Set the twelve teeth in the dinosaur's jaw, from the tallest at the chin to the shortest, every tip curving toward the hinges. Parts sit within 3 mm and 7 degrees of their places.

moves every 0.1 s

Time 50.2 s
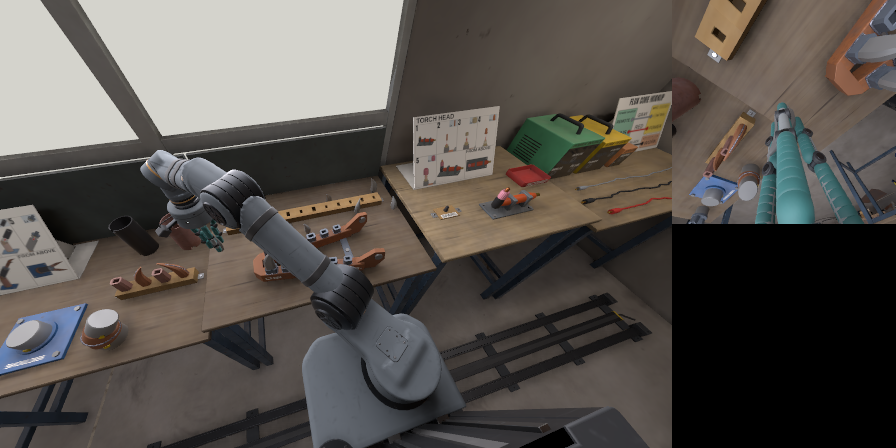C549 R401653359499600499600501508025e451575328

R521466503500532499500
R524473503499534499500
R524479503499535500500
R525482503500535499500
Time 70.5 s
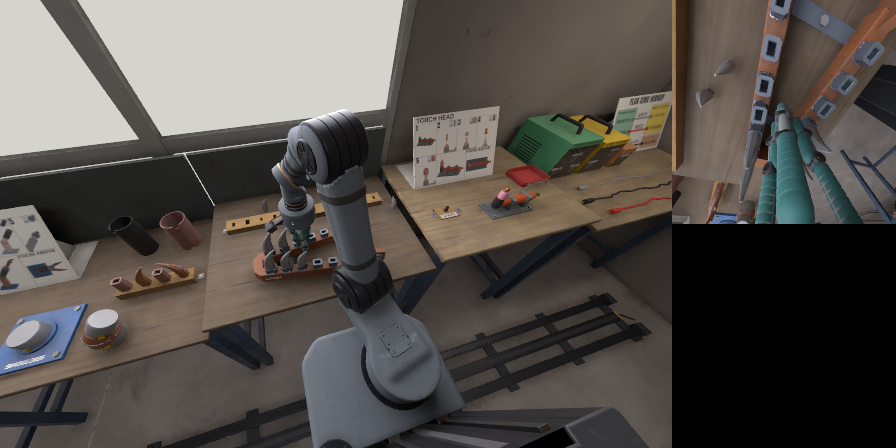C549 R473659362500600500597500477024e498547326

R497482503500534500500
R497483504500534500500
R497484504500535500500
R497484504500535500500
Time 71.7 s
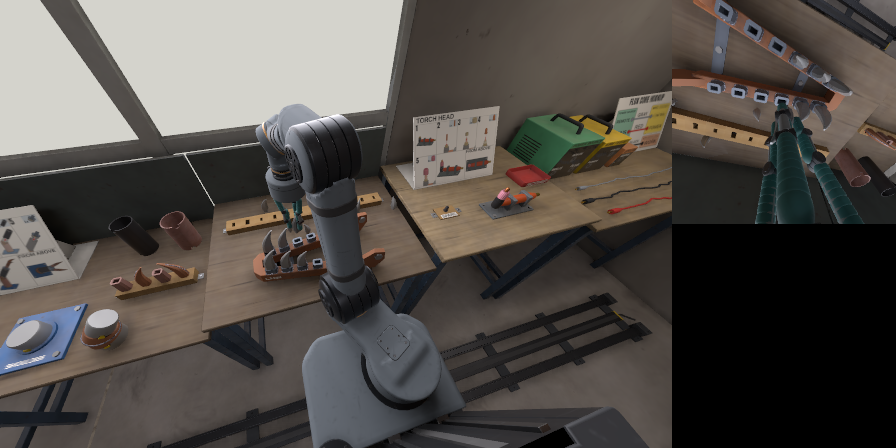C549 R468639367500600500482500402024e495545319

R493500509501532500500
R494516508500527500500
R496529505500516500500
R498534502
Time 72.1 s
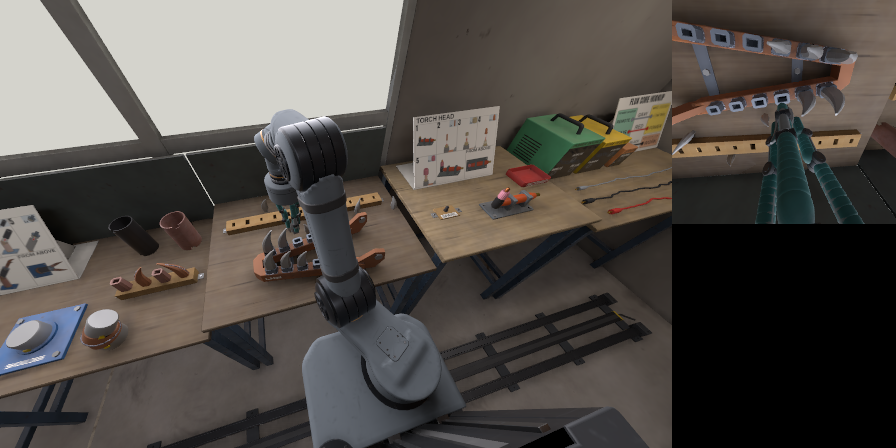C549 R465647371501600500445501417024e491547322

R500528499
R501518499
R501508499
hold
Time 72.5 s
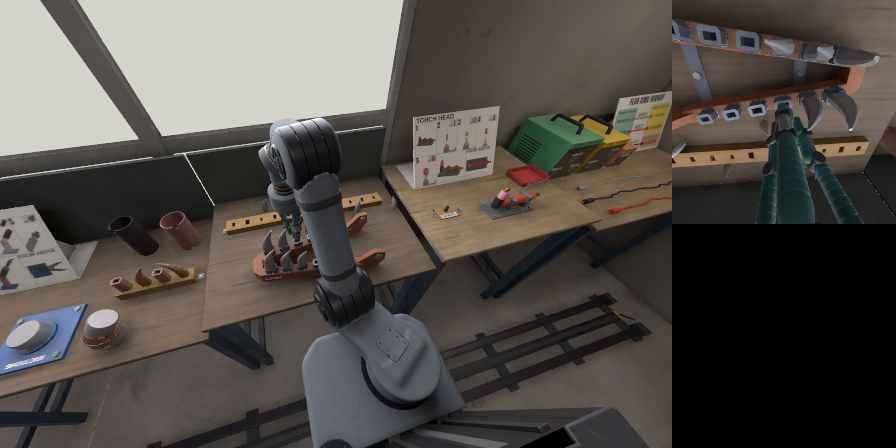C549 R466654370501600501445501416024e489549325

hold
hold
hold
R499500501
R499502501500500501500
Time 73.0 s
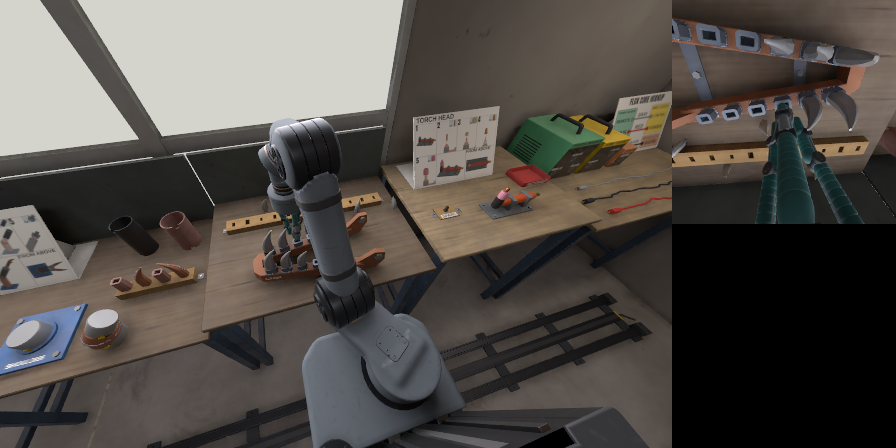C549 R465654371500600501445501416024e489549325

R499504500
R500505500
R500505500
R500505500
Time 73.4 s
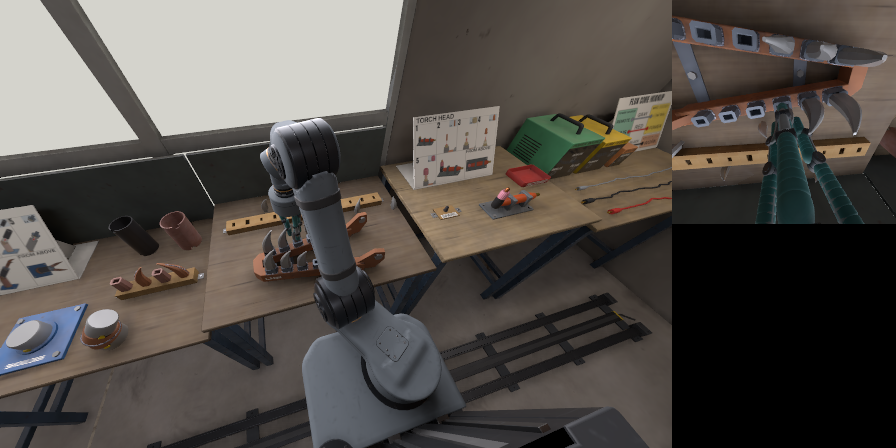C549 R465656371500600501445501416024e488550326

R500505500
R499506500
R500505500
R500505500
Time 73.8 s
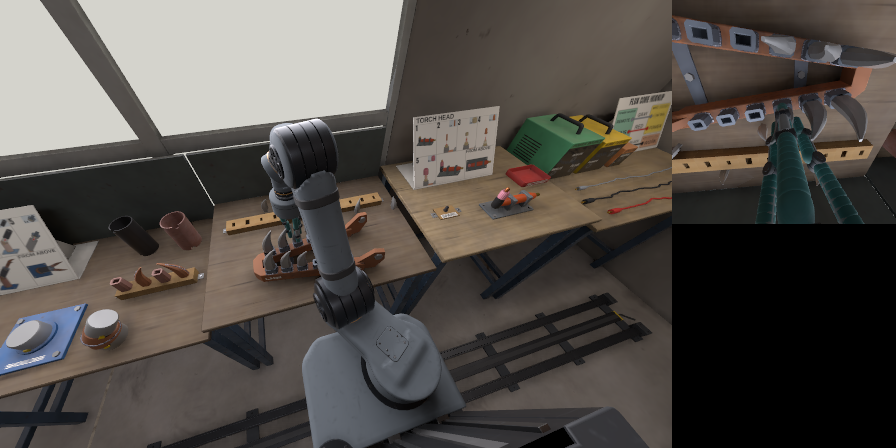C549 R465659371500600501445501416024e487550327

R500505500
hold
hold
hold
R500500500500500500519
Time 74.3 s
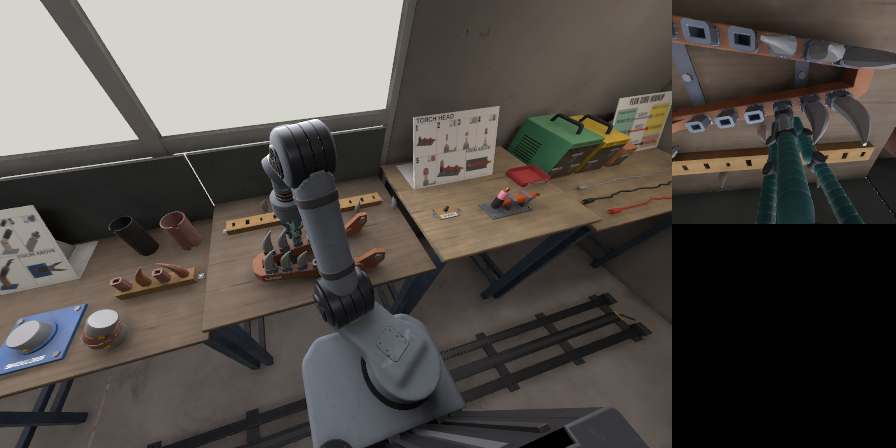C549 R465660371500600501445501416024e487551328

hold
hold
R500500500
hold
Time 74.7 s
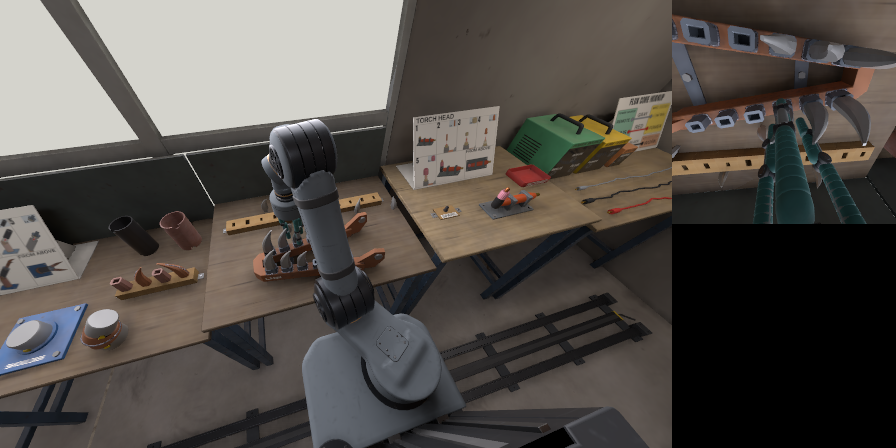C549 R465660371500600501445501416043e487551328

hold
hold
hold
R500492500
R500481500
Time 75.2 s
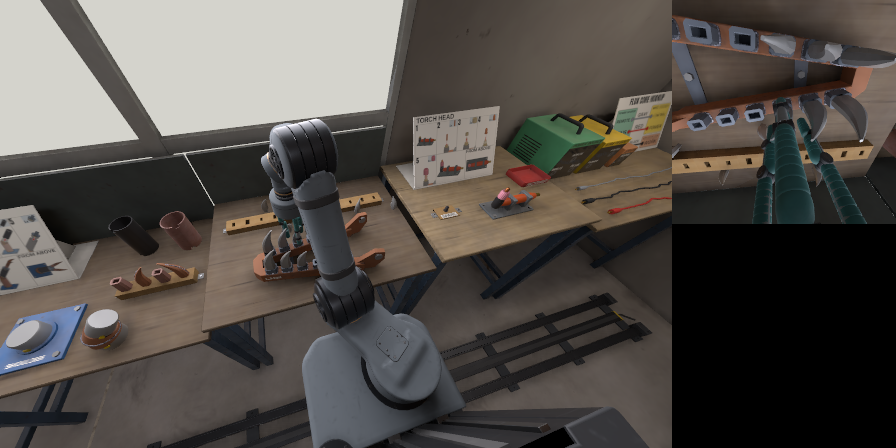C549 R465658371500600501445501416043e487550327

R500468500
R499461501
R491467512500501502500
R482480525501503504507
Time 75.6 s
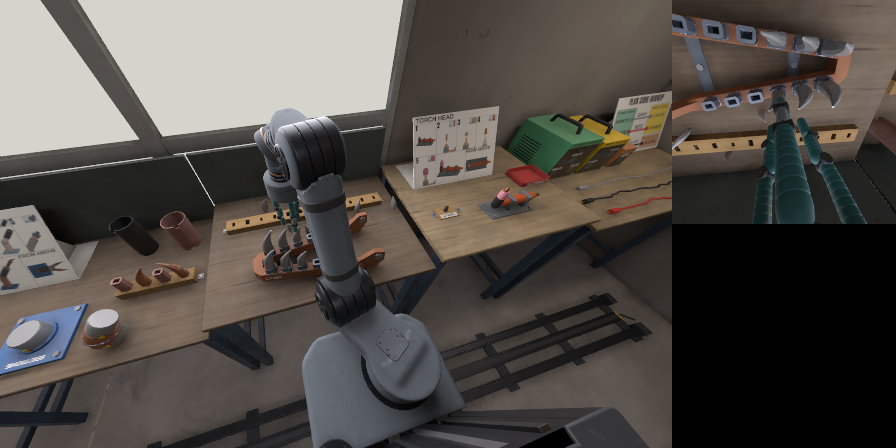C549 R462643375498600502444500417043e490548324

R476497535501504507500
R472508539502505509500
R472513540503506511500
R472514540503507513500
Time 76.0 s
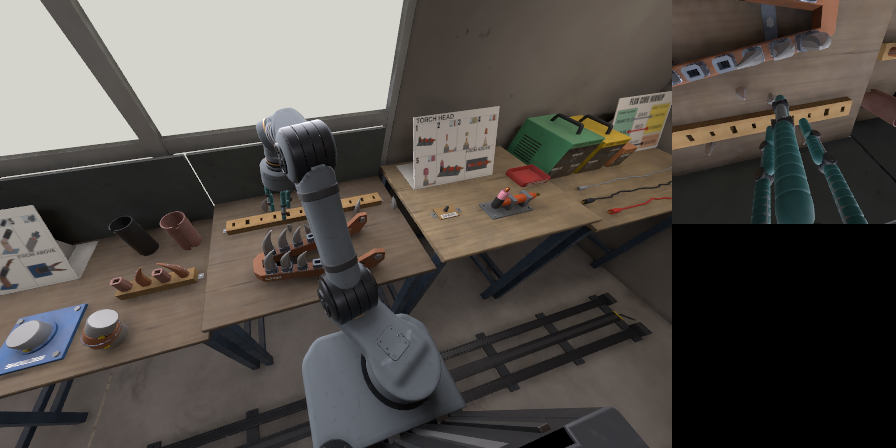C549 R451646391485599505438494422050e487554335

R472514541503508513500
R472515541503508513500
R472515541503507513500
R472514540502506513500
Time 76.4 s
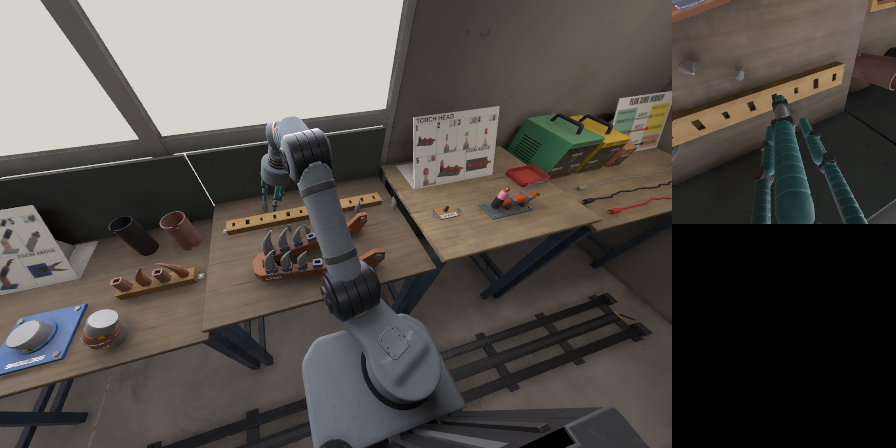C549 R439653409468594510432484429050e485564348

R475513537502505511500
R480511531502504508500
R485508522502503506500
R490505514
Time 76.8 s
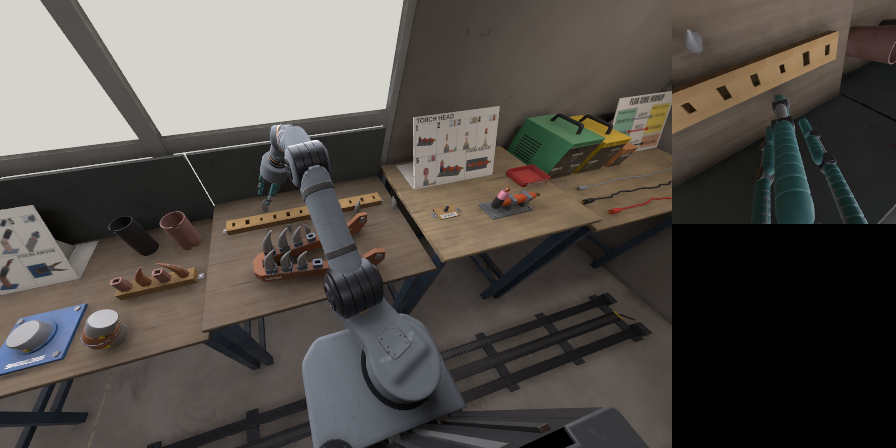C549 R432657419460591512430479432050e484576357

R494502507501501502500
hold
hold
hold
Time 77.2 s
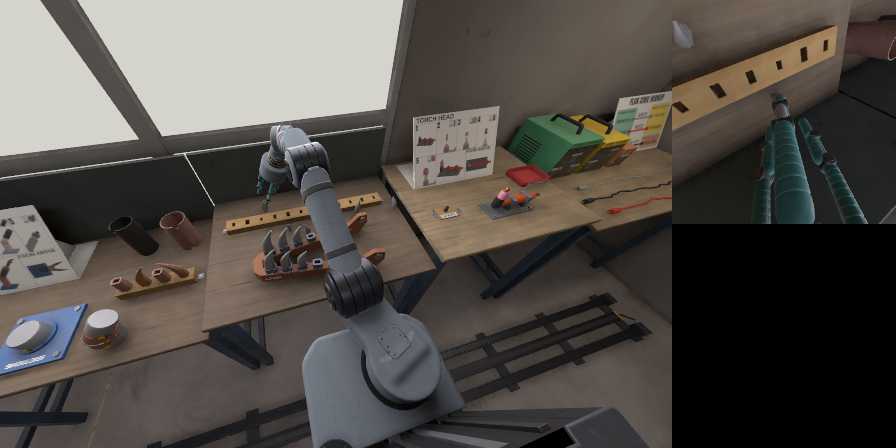C549 R430657421459590513430478432050e483577359

hold
R498506502500501500490
R495513503
R490521503
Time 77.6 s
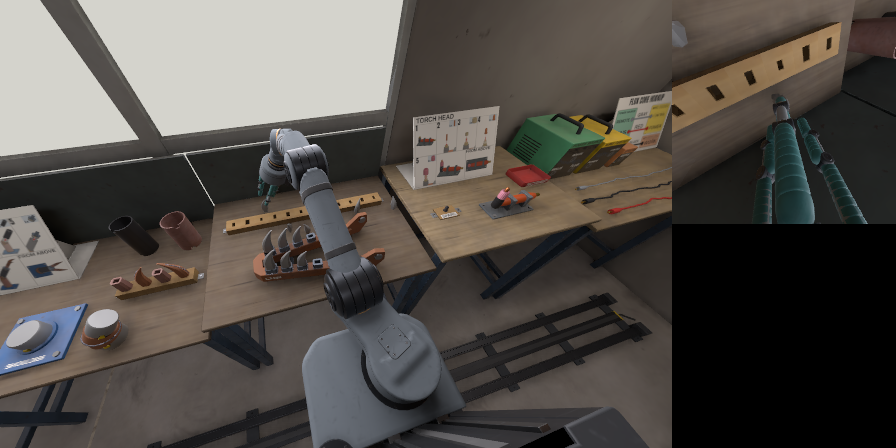C549 R429661422459590514429478433041e483579359

R487526504
R488525504
R491520504
R494513502
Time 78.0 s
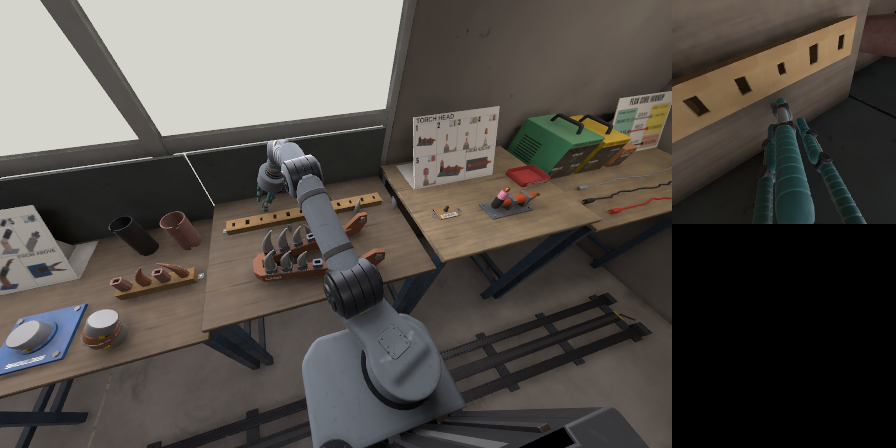C549 R424671423459590513429478433040e479588362

R496508502
R498503501
hold
R500500500
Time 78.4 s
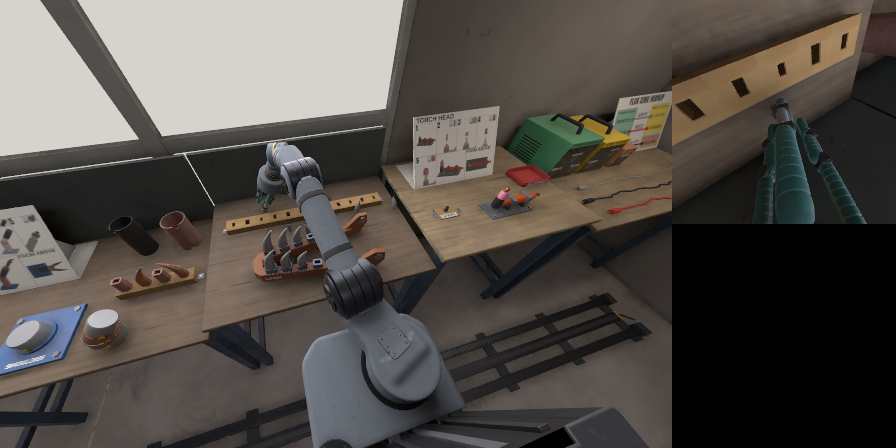C549 R423672424459590514429478433040e478590363

R500500500500501500460
hold
hold
hold
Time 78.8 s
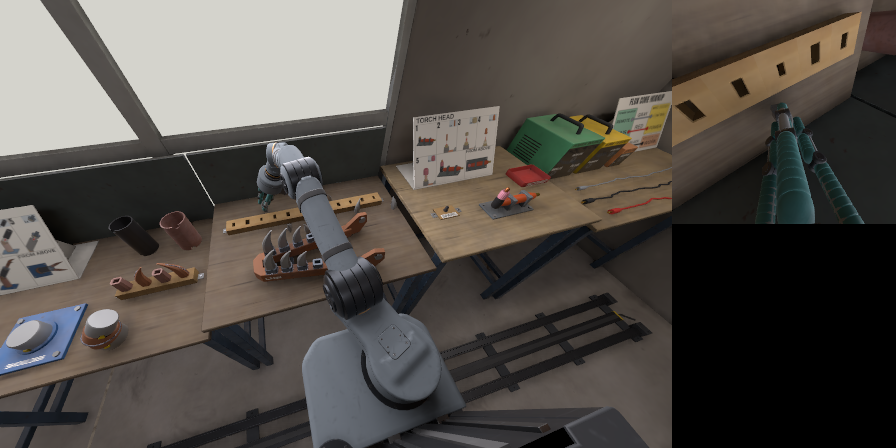C549 R423672424459590514429478434025e478589362

hold
hold
hold
hold
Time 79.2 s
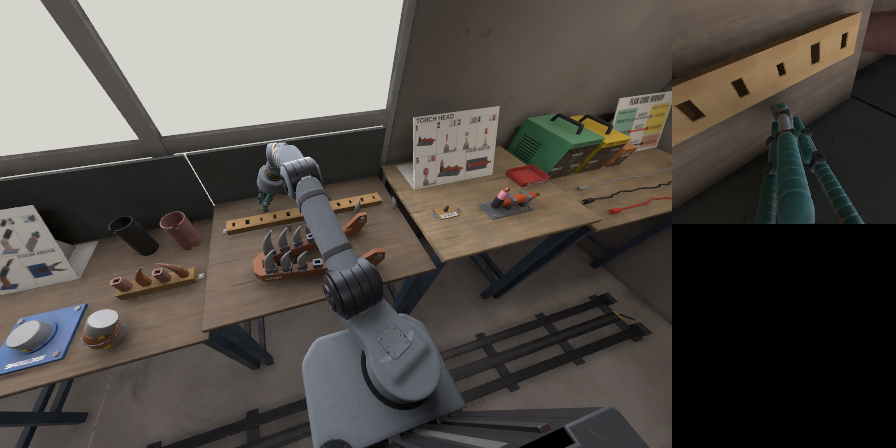C549 R423672424459590514429478434023e478589362

hold
hold
R501492500
R503483497
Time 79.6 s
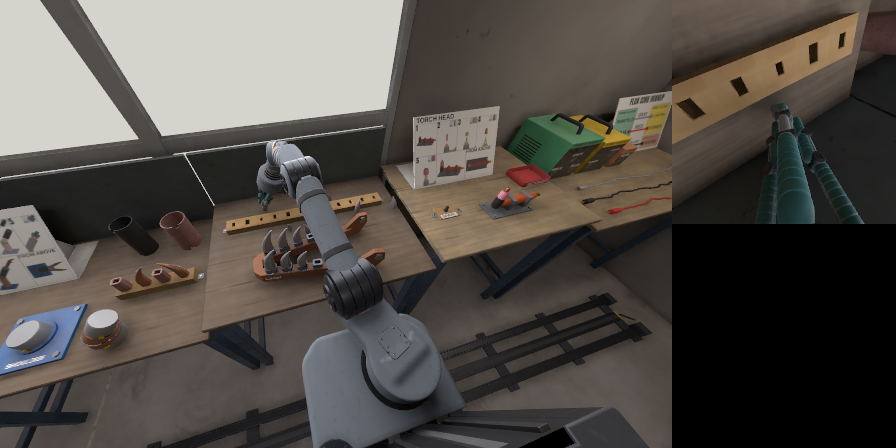C549 R424671424459590514429478434023e479589362

R514475488500497500500
R525472478500494499500
R533475472500492499500
R536482469500490499500
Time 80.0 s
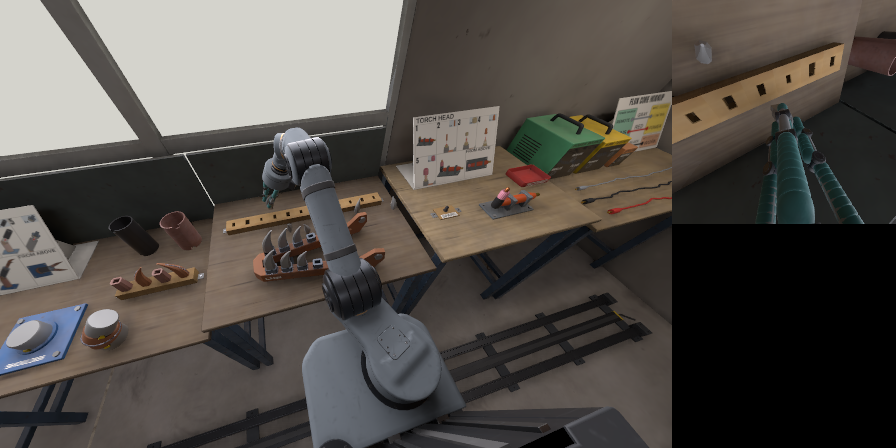C549 R435660414458590512435479427023e485573356

R537487468500489499500
R538488467499489499500
R539488466499488499500
R538489466499488500500
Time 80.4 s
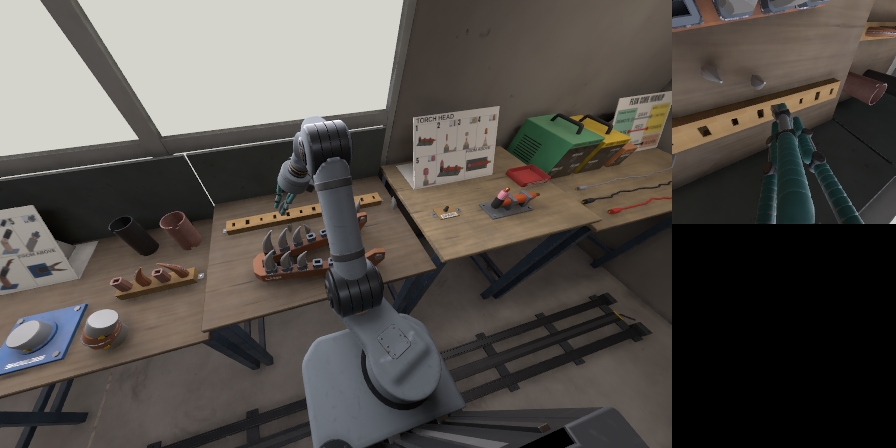C549 R449655401457590507446480418023e495559347

R539490467500488500500
R538490467500488500500
R539491466499489500500
R538493467499490500500
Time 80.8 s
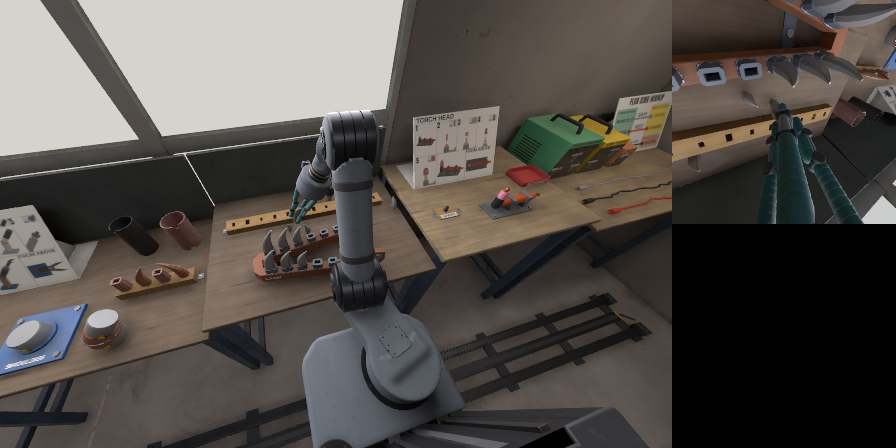C549 R467650385456590500462481409023e506551338

R535498471500491500500
R529503476499494500500
R518507484499496500500
R509509492
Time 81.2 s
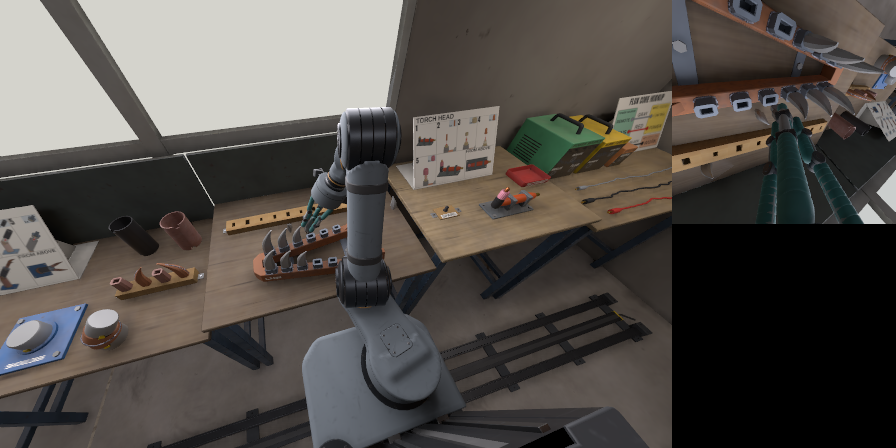C549 R477652376455589497470481407023e512547333

R503507498
hold
hold
hold
hold
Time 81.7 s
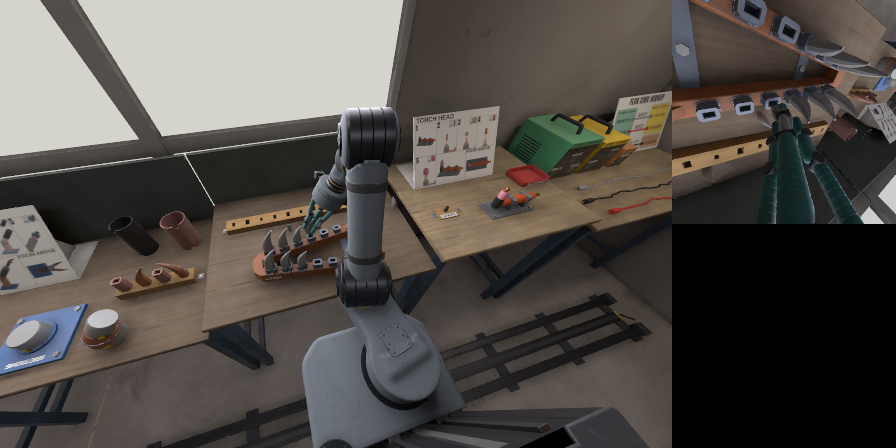C549 R478653376455589496470481407023e513548334

R500500500499500499500
R500502500498499498500
R500504500
R500505501499499500500
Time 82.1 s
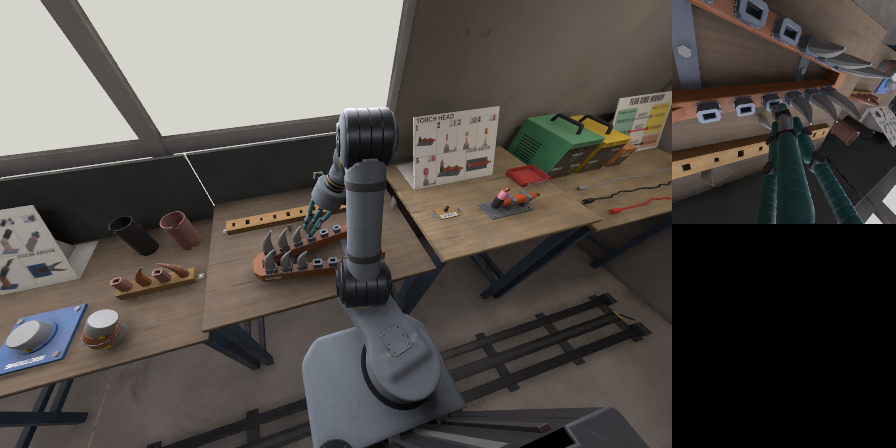C549 R478654376457590494470480407023e512548335

R500505500
R500506500500500500500
R500506500
R500506501
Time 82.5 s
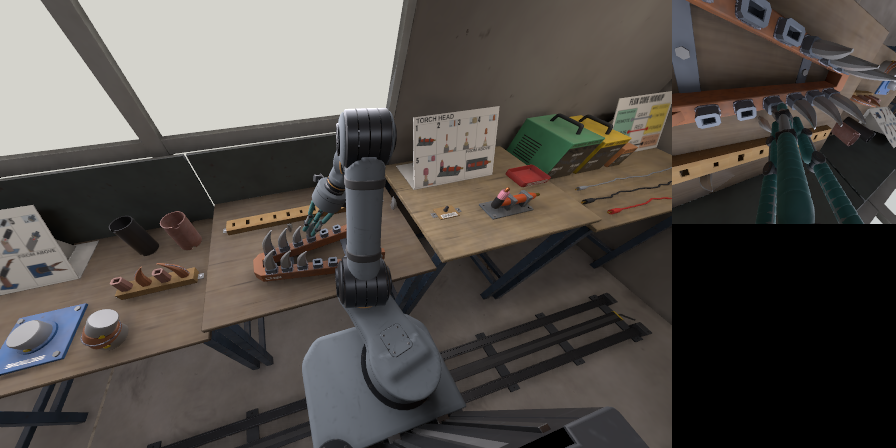C549 R478657376457590493471479407023e512550338

R500505501
R500505500
R501505500
R501503501
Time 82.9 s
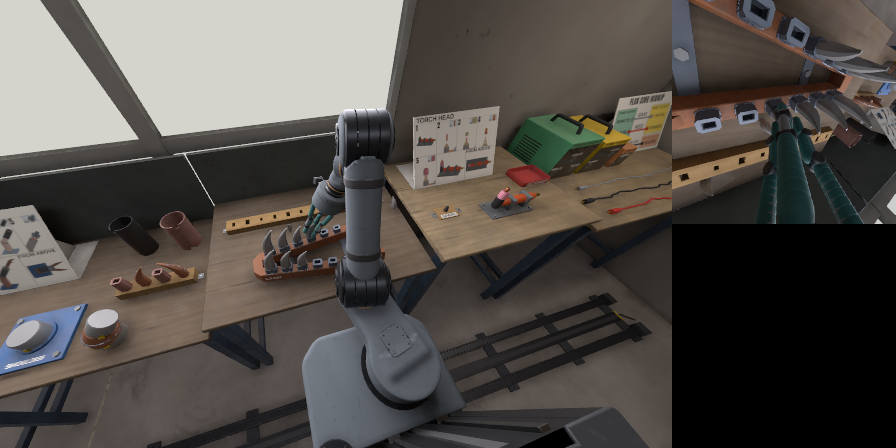C549 R478659376457590494471479407023e512550339

hold
R500500501
hold
R500500500501500500512
hold
